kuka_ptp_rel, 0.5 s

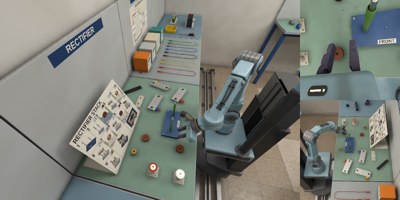R joints -3 5 58 125 -82 52 -89, 380 296 973, 73 5 -68, 7 -100 0, 32. Torso joints 358. Base. Camera 415 756 1684, 18 -66 -73, -97 -24 -3

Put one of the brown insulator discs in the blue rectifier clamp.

PTP_REL {A1 -0.24, A2 0.43, A3 0.01, A4 -0.18, A5 -0.40, A6 0.46, A7 0.05}
SET_base({forward -0.1, left 8.3, turn_left 0.01})
